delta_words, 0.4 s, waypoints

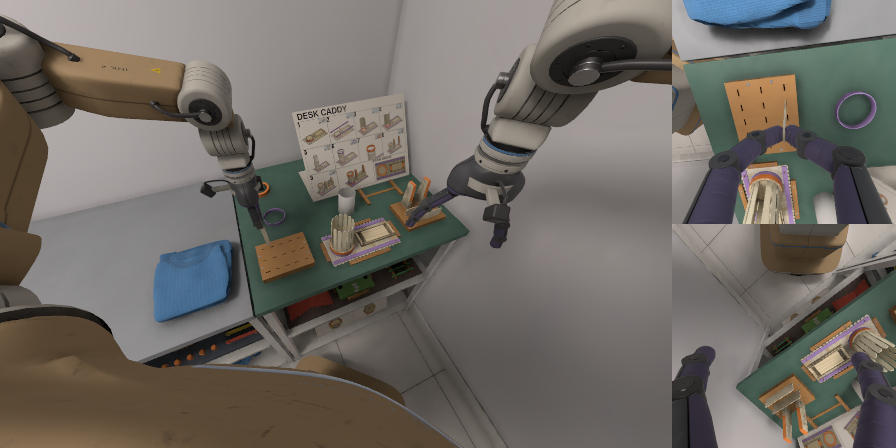R 212 320 251, 0 100 0, -95 0 32, 126, tips 0 -74 146, 0 74 147. L -198 442 377, 0 100 0, -31 0 95, 0, tips 0 7 145, 0 -6 146. Base. Head 19 50. Camera 588, 0 77 64, 100 0 0

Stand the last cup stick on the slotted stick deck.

R right 0 tipaway 0i500500500 L right 62 away 2 cw 30t500492496i500513493 B500500500 E505501
